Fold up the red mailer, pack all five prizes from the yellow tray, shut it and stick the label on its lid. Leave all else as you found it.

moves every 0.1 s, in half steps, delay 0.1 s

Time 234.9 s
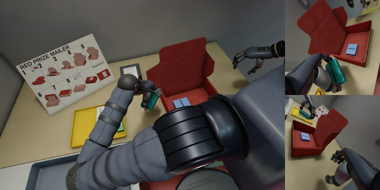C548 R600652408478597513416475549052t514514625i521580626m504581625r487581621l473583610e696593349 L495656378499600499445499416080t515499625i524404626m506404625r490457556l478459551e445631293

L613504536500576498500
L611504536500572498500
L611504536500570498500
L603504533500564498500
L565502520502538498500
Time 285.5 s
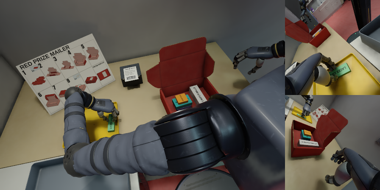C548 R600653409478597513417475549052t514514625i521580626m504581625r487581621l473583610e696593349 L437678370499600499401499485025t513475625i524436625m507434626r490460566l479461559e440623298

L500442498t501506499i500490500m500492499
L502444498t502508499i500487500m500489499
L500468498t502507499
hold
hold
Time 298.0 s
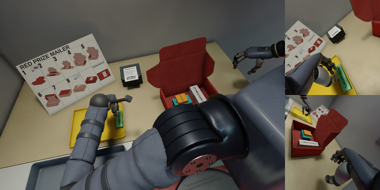C548 R600652408478597513417475549052t514514625i521580626m504581625r487581621l473583610e696593349 L446670374500600500516500401007t515468625i524443626m506449626r490460566l479461560e442623270

Lt500497500i500503500m500495500
Lt500507500i500486501m500484500
Lt500517499i500482500m500476500
Lt500524500i501474500m500476500
Lt500527499i500474499m500477500
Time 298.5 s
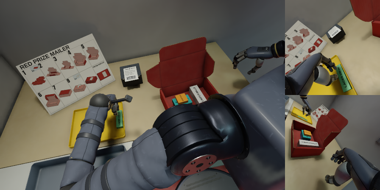C548 R600652409478597513417475549052t514514625i521580626m504581625r487581621l473583610e696593349 L446670374500600500516500401027t515474625i524433626m506431626r490460566l479461560e442623270

Lt500527500i500471499m500474500
Lt500522499i499477499m500473500
Lt500517498
Li500493498
hold
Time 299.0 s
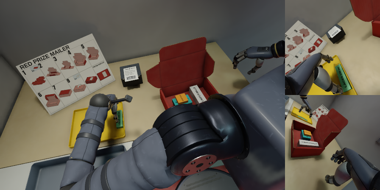C548 R600652409478597513417475549052t514514625i521580626m504581625r487581621l473583610e696593349 L446670374500600500516500401096t515510624i524397625m506395626r490460566l479461560e442623270

hold
Li500496499
hold
hold
hold
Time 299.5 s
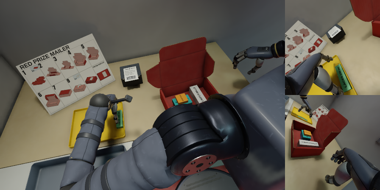C548 R600652409478597513417475549052t514514625i521580626m504581625r487581621l473583610e696593349 L446670374500600500516500401096t515512623i524396625m506394626r490460566l479461560e442623270

hold
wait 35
L501516492510502501500
L502538480522506504500
L502550478520506504500
L501552490
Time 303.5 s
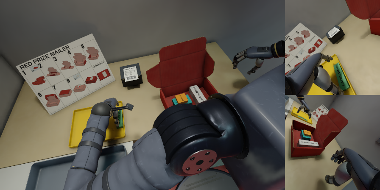C548 R600652408478597513417475549052t514514625i521580626m504581625r487581621l473583610e696593349 L447677372498599511512511401096t515512623i524395625m506394626r490460566l479461560e445624263

L500540504500500500500
L499520512494500499500
L497510512486500499500
L499510508480500498500t500495502i500502501m500502500
L500506502486500499500t500490502i500505501m500505500
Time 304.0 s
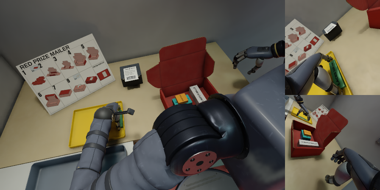C548 R600652409478597513417475549052t514514625i521580626m504581625r487581621l473583610e696593349 L446684373499600502512503401096t515512623i524396625m506394626r490460566l479461560e445627269

L500502500494500499500t500494502i500504501
Lt500497501i499500500m500504500
L500500500t500494501i500504501m500501500
Lt500488502i500506502m500502500r500499498l500500498
Lt500487502i500507502m500503500r500500497l501500497
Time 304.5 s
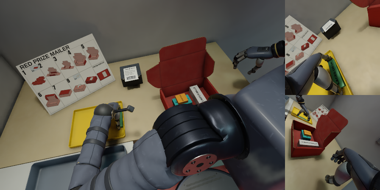C548 R600652408478597513417475549052t514514625i521580626m504581625r487581621l473583610e696593349 L446684373499600500512500401096t515509624i524396625m506396625r490460565l479461559e445627270

L492500499t500489502
L480500498i499508502m500505501r500500497l501499497
L472500496r500500497
L472500496
L474500498r500499497l500500498
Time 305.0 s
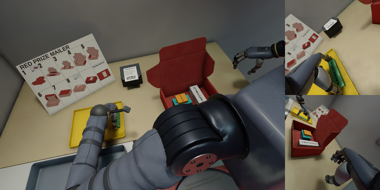C548 R600652408478597513417475549052t514514625i521580626m504581625r487581621l473583610e696593349 L441684373499600500512500401096t515508624i524396625m506397626r490460561l479460555e444625269

L474498498t500491502i500506502m500503500r500500498
L480498498t500496501i500503501m500501500r500500499
Lt500501500i500499500m500499500r500500502l500500501
Lt500501500i500499500m500498500r500500502
Lt500502500i500497499m500498500
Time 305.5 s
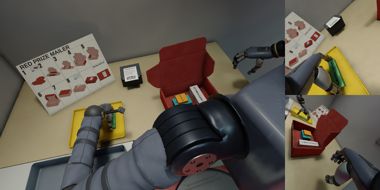C548 R600652408478597513417475549052t514514625i521580626m504581625r487581621l473583610e696593349 L437684372499600500512500401096t515510623i524394624m506396626r490460561l478460554e443623269

Lt500502499
Li500498499
Lt500502499l501500501
Lt501501500i499500500m500499500r500500502l501501502
Li500499500
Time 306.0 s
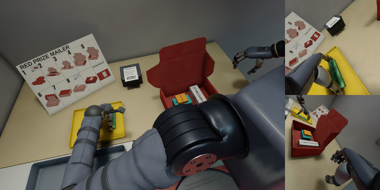C548 R600652409478597513417475549052t514514625i521580626m504581625r487581621l473583610e696593349 L437684372499600500512500401096t515513622i524395625m506394626r490460561l479460556e443623269

Li500498499r500500502l500500502
Lt500499500r500500502l500500502
Li501500500r500500502
L500480498i500500501r500500502l500500502
L500452498500504500500t500495502i500504501m500501500r500500502
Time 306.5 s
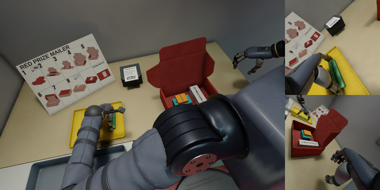C548 R600652409478597513417475549052t514514625i521580626m504581625r487581621l473583610e696593349 L437682372499600500512500401096t515513623i524393624m506394626r490460565l479461559e442623269

L502446498502528502500t500494502i500506502m500505500
L504456498504558504500t500494502i500506501m500506500e472444504
L500466498505576507500t500495501m500510500e479460510
L500474498505582508500t500495500i500501499m500506500e488484519
L502478498505582507500t500491499i500504498m500510500e498510528
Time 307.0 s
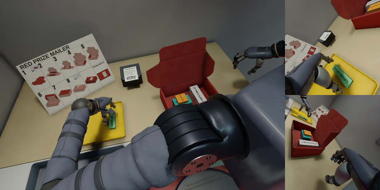C548 R600652408478597513417475549052t514514625i521580626m504581625r487581621l473583610e696593349 L438671372495600505460502408084t515504625i523405627m506404625r490460566l478461559e436612271

L502478500507580507500t500491499m500506500
L502480498507582507500t500490500m500510500
L502480498505582507500t500495500i500507499m500506500
L502478498505580508500t500490500i500512500m500511500
L500478498505580508500t500497500i500512500m500505500
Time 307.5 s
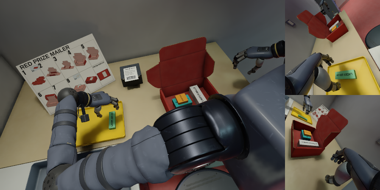C548 R600652409478597513417475549052t514514625i521580626m504581625r487581621l473583610e696593349 L438664372496599515407502463061t515491625i523415625m506416626r490460566l478461559e436617284

L500484498501556506500t500497500i500505500m500505500
L500494500500522502500t500497500i500503500m500503500
hold
Lt500499500
Lt500495499i500504499m500503499r500500498l500500499
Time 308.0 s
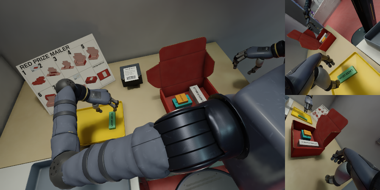C548 R600652408478597513417475549052t514514625i521580626m504581625r487581621l473583610e696593349 L439662372498598517401500487049t515486625i523422625m506422626r490460566l478461559e437617290

Lt500499500i501500500m500500499r500499500l501500500
L500510500i500499500m500499500r500500501
L500538500500502500500r500500501
L498564500i500499500
L498568500
L500560500
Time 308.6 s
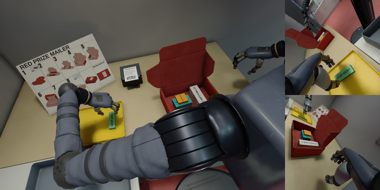C548 R600652408478597513417475549052t514514625i521580626m504581625r487581621l473583610e696593349 L438672372498598517401500488048t515485624i524422625m506421625r490460566l479461559e439622291

L502552498
L500544498
L500528500
L500512500
hold
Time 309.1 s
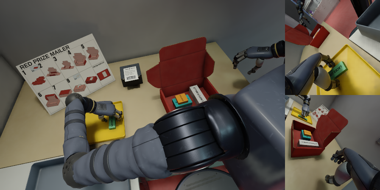C548 R600652409478597513417475549052t514514625i521580626m504581625r487581621l473583610e696593349 L438683372498598517401500488048t515485625i524422625m506421625r490460566l479461559e441625292

hold
Lt500495500i500505500m500505500
hold
Lt500495500i500505500m500505500
Lt500495500i500505500m500505500
